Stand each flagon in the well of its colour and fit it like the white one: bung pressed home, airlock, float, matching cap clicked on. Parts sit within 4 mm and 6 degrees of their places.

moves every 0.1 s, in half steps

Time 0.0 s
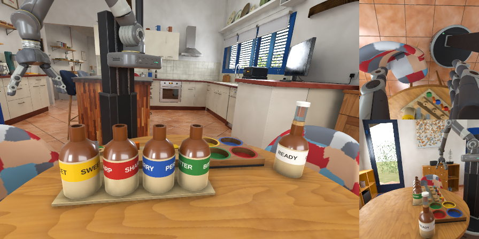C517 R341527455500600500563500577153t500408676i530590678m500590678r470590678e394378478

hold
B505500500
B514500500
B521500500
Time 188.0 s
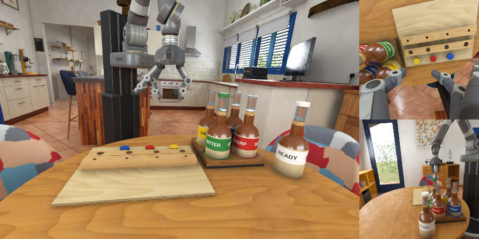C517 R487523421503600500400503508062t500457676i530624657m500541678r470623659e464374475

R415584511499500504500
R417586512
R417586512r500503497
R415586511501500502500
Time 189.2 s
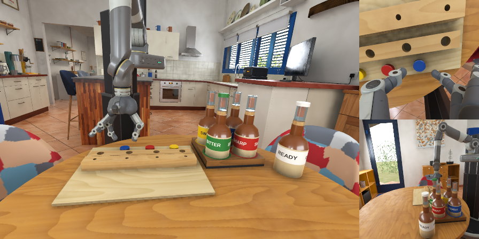C517 R443569427501600500400501508062t500457676i530624657m500541678r470622659e441402444

R500500500
hold
hold
hold
hold
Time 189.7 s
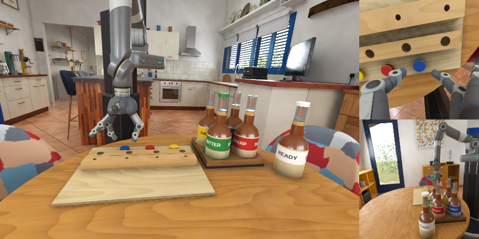C517 R443569427500600500400500508062t500457676i530624657m500541678r470622659e442402444

R500522500t500505500m500495500r500502498
R500542500
R500544500t500505500
R500534500t500505500m500495500
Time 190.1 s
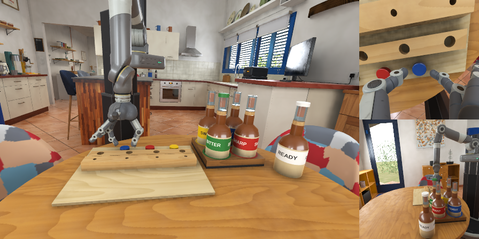C517 R443576427500600500400500508054t500460676i530624657m500537678r470622660e442409441

R499522502t500505500m500495500
R500512500t500505500m500495500
Rt500505500m500495500
Rt500505500m500496500
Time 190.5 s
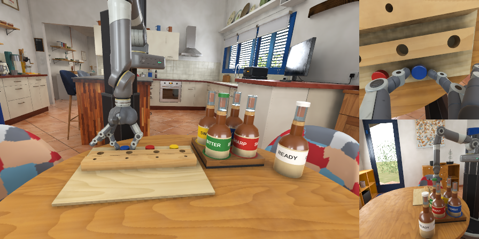C517 R443579427500600500400500508043t500466676i530624657m500531678r470621660e442412439

Rt500505500m500496500
Rt500505500m500496500
Rt500501500m500499500
Rt500504498i500498501m500494498r500502498
Rt500506498i500494505m500489497r500498502
R502498501t500507498i500493506m500488497r500494505
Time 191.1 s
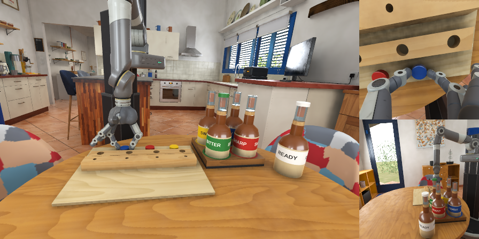C517 R443579427500600500400500508036t500470676i530622659m500529678r470620661e442412439

R508480502t500508498i500492506m500488497r500492506
R522456505i500492506r500491506
R546438508500502500500i500492506r500493505
R568428510502506501500i500492505r500492505
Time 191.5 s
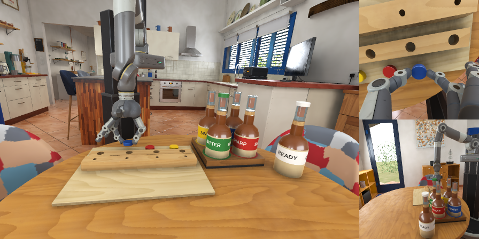C517 R448570428501600500400501509035t500470676i530613667m500528678r470611668e446403444

R579424514502508501500i500492505r500492505e567434554
R588424514500508500500i500492505e567436562
R588426514500508500500i500492505r500495503e567440567
R590426515502510501500i500493504r500496502e564444572
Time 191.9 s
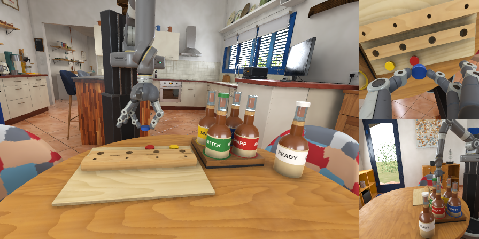C517 R464555430500600500401500515035t500470676i530604672m500528678r470603673e461389458

R590426515502510501500e556450576
R588426514500510500500e551454579
R590426515500512500500i500498501r500498501e543458578
R590426515500512500500
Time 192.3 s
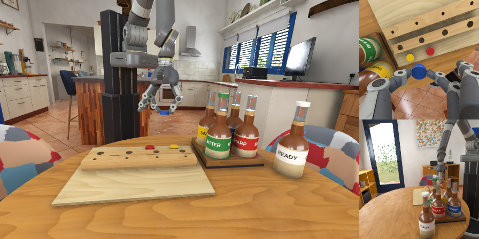C517 R487536434500600500403500524035t500470676i530598675m500528678r470600675e473378475

R590426515500510500500
R590426515502512501500
R590426515502512501500
R590428513500512500500
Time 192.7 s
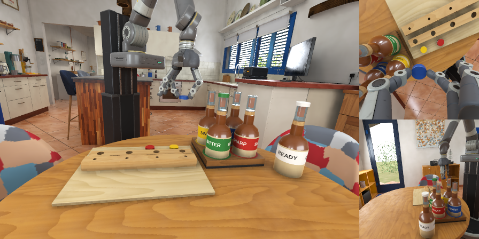C517 R507519438500600500406500533035t500470676i530598676m500528678r470599675e478372491

R594434514500512500500
R598442515500510500500
R604452517500510500500
R608462516500510500500
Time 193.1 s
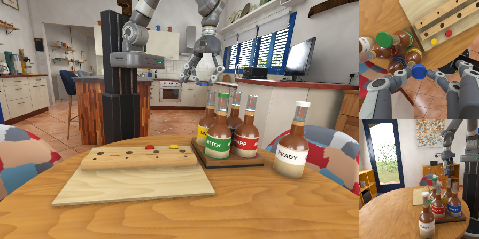C517 R529506442500600500409500542035t500470676i530597676m500528678r470598675e484371500

R610474517500508500500e539522508
R612486518501508498500
R607498518501508498500
R599508518501506498500
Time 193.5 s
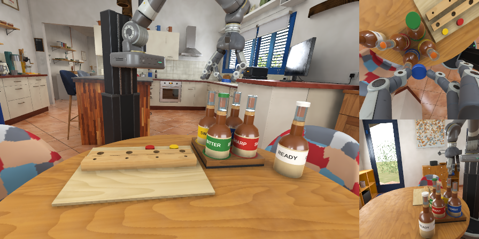C517 R551502445500600500412500547035t500470676i530597676m500528678r470598675e494378502

R579512514
R552510508
R524506503
hold
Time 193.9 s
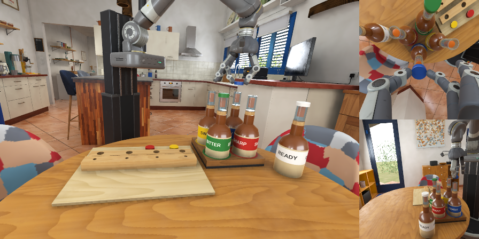C517 R566504448500600500413500549035t500470676i530597676m500528678r470598675e501384502

hold
R498498499500502500500
hold
hold
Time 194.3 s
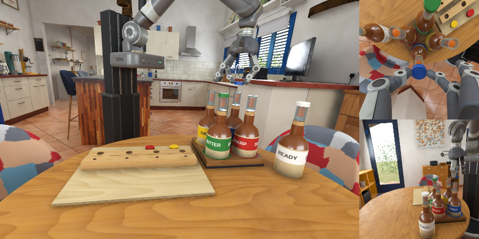C517 R566504448500600500413500549035t500470676i530597676m500528678r470598675e501384502

hold
R499516498499500498500
R499532498497500495500
R498534499
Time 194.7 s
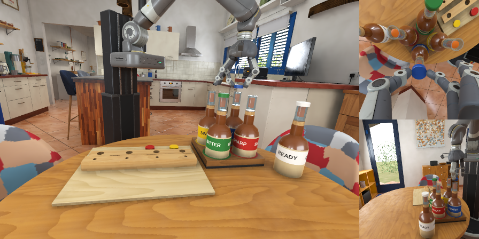C517 R566509448502600499413502549035t500470676i530597676m500528678r470598675e502385502

R498526501
R498518499
R500512500
R500506500
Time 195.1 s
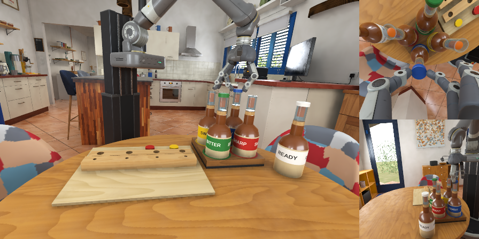C517 R566512448502600499413502549035t500470676i530597676m500528678r470598675e503386501

R500504500
R500506500
R500506500
R500506500
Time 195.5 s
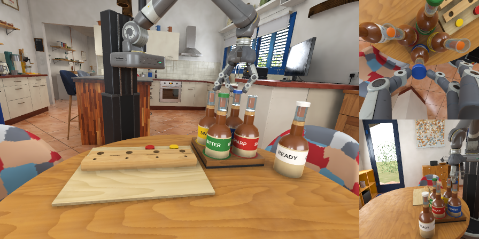C517 R566514447502600499413502549035t500470676i530597676m500528678r470598675e503387501

R500506500
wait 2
Rt500506499m500491498r500499500
Rt500502499m500497499
Rt500499500m500501500r500501500
Rt500498500m500502500r500501500
Rt500497500m500503500
Rt500496500m500504500
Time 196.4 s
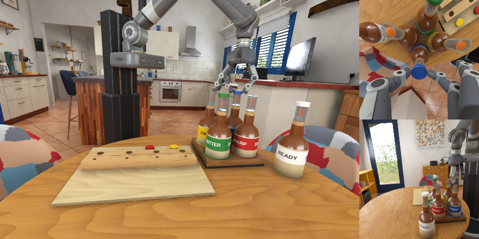C517 R566514447502600499413502549041t500467676i530597676m500531678r470599675e504387501

Rt500494500i500513492m500505500r500512492
Rt500496500i500520487r500519488
Ri500520487r500520487
Ri500514490r500514489
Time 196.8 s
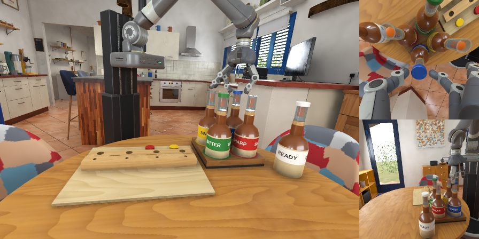C517 R566514447502600499413502549049t500463676i530617663m500535678r470618663e504387501

Ri500509493r500507494
Rr500505496
Ri500503497r500503497
Rr500504496
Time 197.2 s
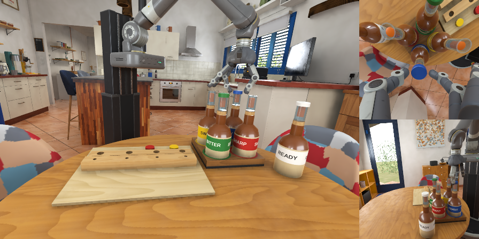C517 R566514447502600499413502549049t500463676i530623658m500535678r470622660e504387501

Ri500501499
R500498500t500504500m500496500
R498486501t500505500m500495500
R498474501t500505500
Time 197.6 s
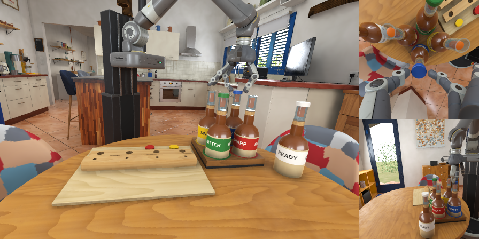C517 R566512448502600499413502549043t500466676i530624657m500532678r470624657e503387501

R498476501498500499500t500505500m500495500
R498486501499500498500t500505500m500496500
R498494501499500498500t500505500m500496500
Rt500505500m500496500
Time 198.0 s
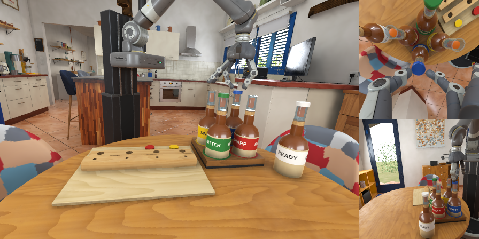C517 R565509448504600498413504549033t500471676i530624657m500527678r470624657e501384502

R499498502t500505500m500496500
Rt500505500m500496500
Rt500505500m500496500
Rt500505500m500496500
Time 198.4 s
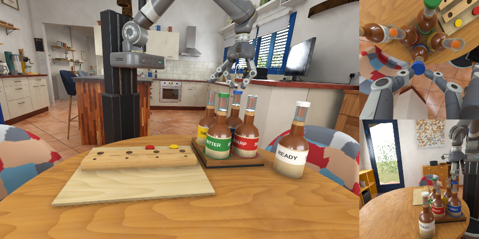C517 R565509448504600498413504549022t500477676i530624657m500522678r470624657e501384503

Rt500505500m500496500
Rt500505500m500496500
R500502500t500505500m500496500
Rt500505500m500496500
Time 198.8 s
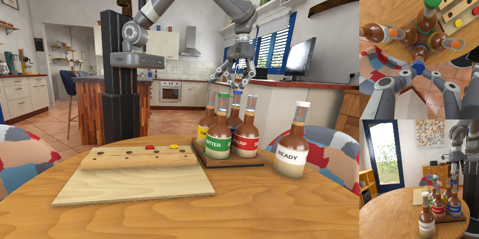C517 R565510448503600498413504549012t500482676i530624657m500518678r470624657e501384503

R500502500t500505500m500496500
Rt500505500m500496500
R500502500t500505500m500496500
R500504500t500505500m500496500
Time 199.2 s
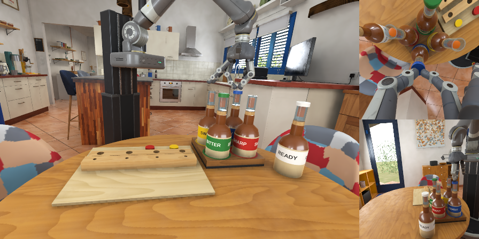C517 R565510448504600498413504549002t500488676i530624657m500513678r470624657e501384502

R500504500t500504500m500496500
R498504499m500495500
R498506499m500495500
R500508500t500507497i500498502m500490496r500498502
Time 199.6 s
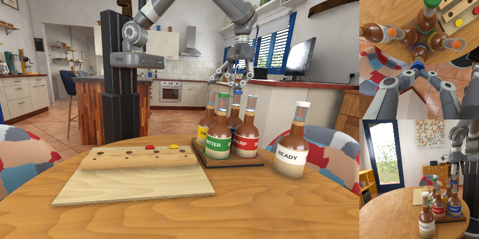C517 R565511448504600498413504549000t500490676i530624657m500510678r470624657e502385502

R500510500t500510496i500493506m500487494r500493506
R500514500t500519490m500473485r500493506
R498520501t500527484i500492506m500461474r500492506
R496524501i500492506m500461475r500492506
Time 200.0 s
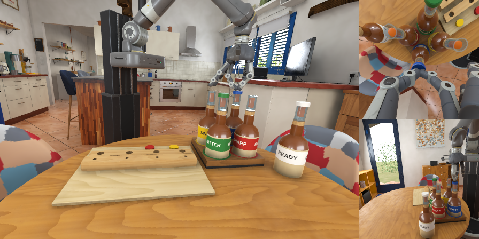C517 R565511448504600497413505549000t500492675i530616664m500509677r470616664e502385502

R496528501i500492506r500492506
R495532503i500492505r500492505
R495534503i500492505r500492505
Ri500492505r500492505
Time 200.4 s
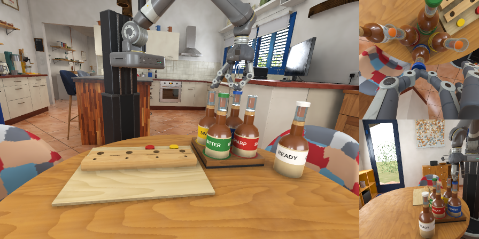C517 R565512448505600497413506549000t500492674i530606671m500508677r470606671e502385502

Ri500492505r500492505
Rr500493504
R495530503t500525486i500497501m500462477r500496502
R495508503t500512493i500505497m500477487r500505497
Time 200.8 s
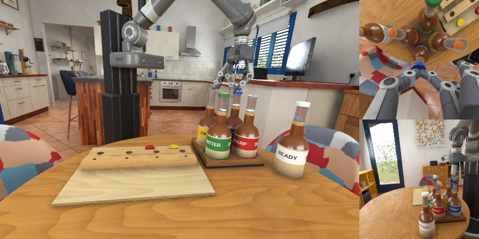C517 R565512448505600497413506549000t500492674i530599675m500508677r470599675e502385502

R491482501t500485500i500517489m500508498r500515491
R470454495t500469501i500521486m500530501r500521486
R444432491500498500500t500467501i500519486m500533502r500519485e447450502
R415446484500496500500t500475501r500512490
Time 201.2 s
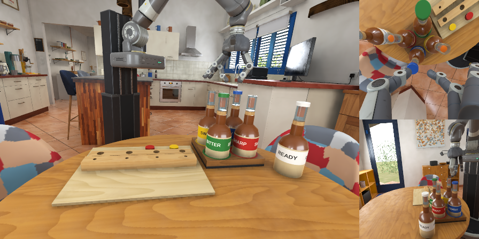C517 R556501447504600497413505548047t500465676i530622659m500535678r470620660e495378503

R394470478502496501500
R386490477501496502500
R385500479501496502500
R385516479501496502500
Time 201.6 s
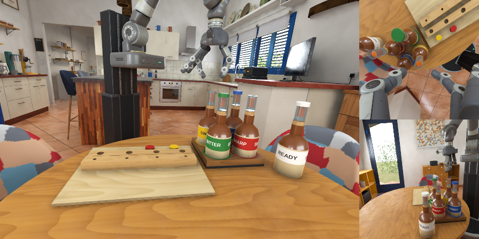C517 R531500442504600498411504546061t500457676i530625657m500541678r470624657e481369503

R389532479501496502500
R396550478501494502500
R403562481501494502500
R411574483501494502500
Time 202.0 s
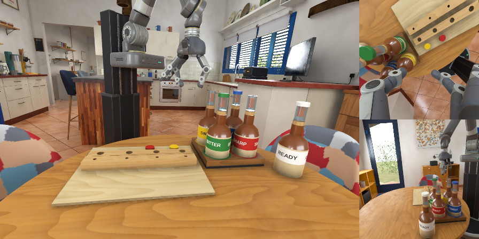C517 R508512437503600499409503541062t500457676i530625657m500541678r470624657e475368497

R419584485499494502500
R425590485499496502500e502532434
R433594488499496502500e500542425
R436598489499496502500e498550420
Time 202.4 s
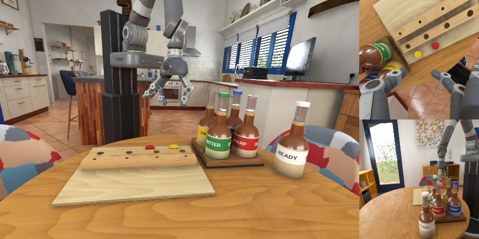C517 R494530435502600500408502538062t500457676i530625657m500541678r470624657e476375482

R438600489499496502500
R439600487499496502500
R439598487500496500500
R441594488500496500500
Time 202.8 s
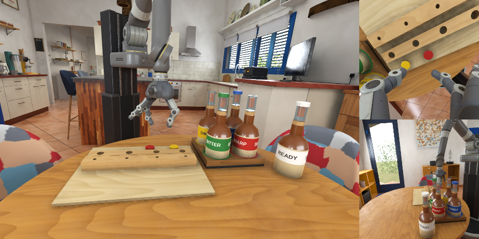C517 R478555432501600501406500534062t500457676i530625657m500541678r470624657e472389462

R444586491
R458566493
R472544496
R486522498
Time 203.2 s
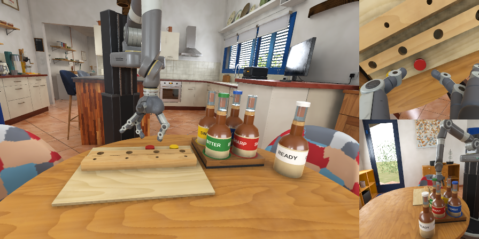C517 R470568431500600501406500534062t500457676i530625657m500541678r470624657e466402450

R494506498
R500500500
R500500500500498500500
R500500500
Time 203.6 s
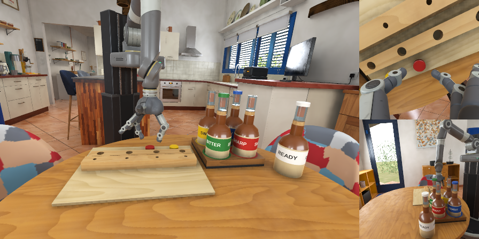C517 R469569430501600500406500533062t500457676i530625657m500541678r470624657e465402449

hold
hold
R500522500t500505500m500495500
R500542500
R500544500t500505500
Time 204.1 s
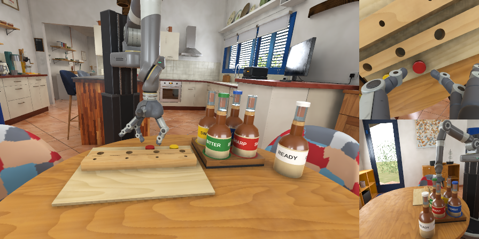C517 R469573430500600500406500533056t500459676i530625657m500538678r470624657e466407447

R500534500t500505500m500495500
R499522502t500505500m500495500
R500512500t500505500m500495500
Rt500505500m500495500
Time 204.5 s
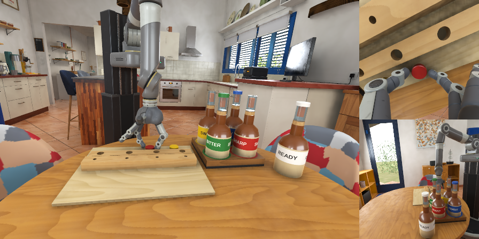C517 R469579430500600500406500533045t500464676i530625657m500533678r470624657e465412444

Rt500505500m500495500
Rt500505500m500496500
Rt500505500m500495500
Rt500501499m500497499
Rt500504499i500497502m500492498r500496504
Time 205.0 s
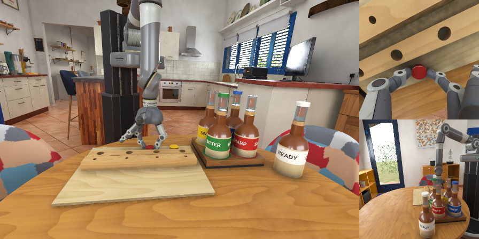C517 R469579430501600500406500533037t500469676i530625657m500529678r470624657e465412444

Rt500506498i500493506m500488496r500493506
R502498501t500507498i500490508r500493506
R508478502t500509498i500492506m500489497r500492506
R516454503i500494504r500492506
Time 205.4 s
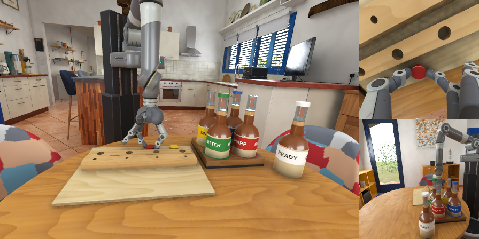C517 R470577430501600500406500533035t500469676i530611668m500527677r470617663e466410445

R534432506499502502500r500492506
R552418508499504502500t500508498i500501500r500492505
R564412509500504500500r500492505e543428572
R570408511502504501500r500492505e539432577
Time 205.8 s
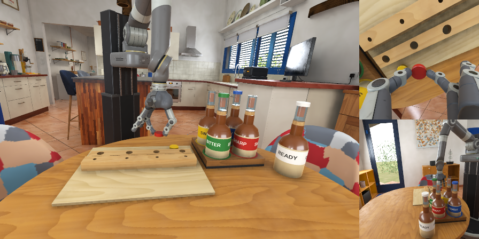C517 R481560432500600499406501535035t500469676i530607671m500528678r470607670e474395458

R570408511502504501500i500499500r500492504e541436584
R570410509500504500500i500496502e537444585
R572410510500504500500i500495503r500496502e529450584
R572408510502504501500i500494503r500495502e520456579
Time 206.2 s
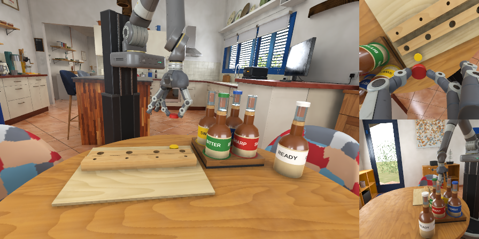C517 R496539434501600499408501538035t500469676i530604672m500528678r470599674e482382477

R572410510502504501500e513462573
R575412506500506500500e509468566
R581418502500506500500i500496502e509478553
R587422497499504502500e512488541
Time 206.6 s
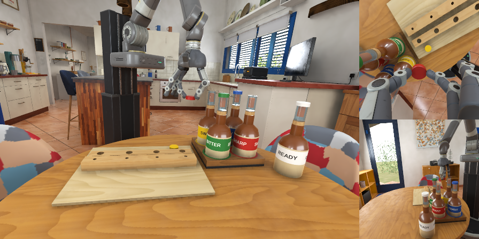C517 R513519436501600500409501542035t500469676i530599674m500528678r470595676e484374492

R593432489501504502500
R598442482500506500500
R602456475
R606468470500504500500
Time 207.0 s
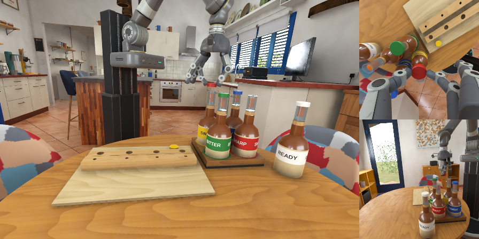C517 R535506433500600500411500545035t500469676i530597676m500528678r470595676e490376496

R608482462500504500500
R608492456501504498500
R601502456501504498500
R591506457
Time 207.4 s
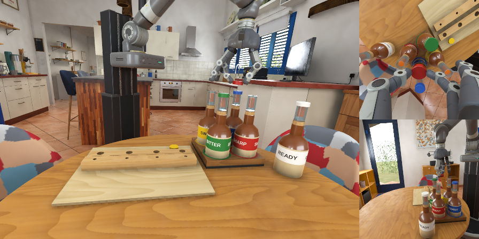C517 R559503424499600501413499549035t500469676i530597676m500528678r470595676e502390491

R569508465499502498500
R547506475
R523502486
hold
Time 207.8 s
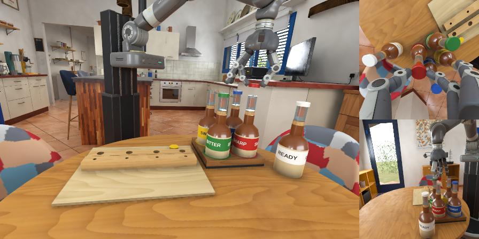C517 R570504418499600500413499549035t500469676i530597676m500528678r470595676e508401486

hold
hold
hold
hold
hold
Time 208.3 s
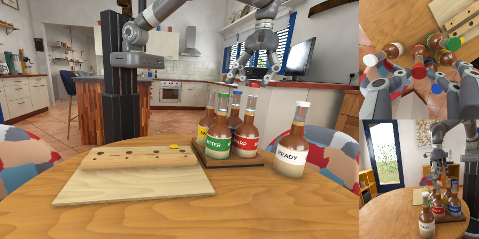C517 R570504418500600500413500549035t500469676i530597676m500528678r470595676e507401486

R498516499499500498500
R498532499497500495500
R498534499
R498526499
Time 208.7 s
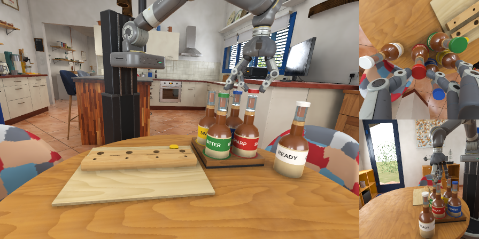C517 R570510418502600499413503549035t500469676i530597676m500528678r470595676e508401486

R500516500
R499510502
R499508502
R500508500
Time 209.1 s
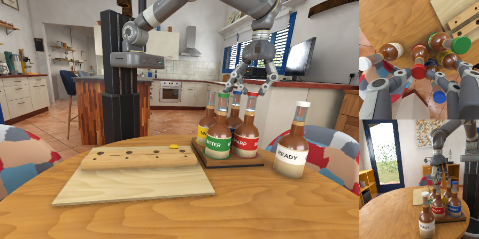C517 R570513418502600499413503549035t500469676i530597676m500528678r470595676e508402486

R500506500
R500506500
R500506500
R500506500
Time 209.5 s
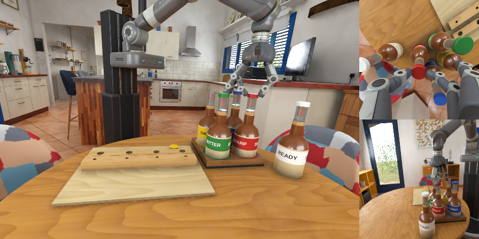C517 R570514418502600499413503549035t500469676i530597676m500528677r470595676e509403486

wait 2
Rt500504499m500495499
Rt500501500m500499500
Rt500498500m500501500
Rt500497500m500502500
Rt500496500m500504500
Rt500495500i500508496m500506500r500509496
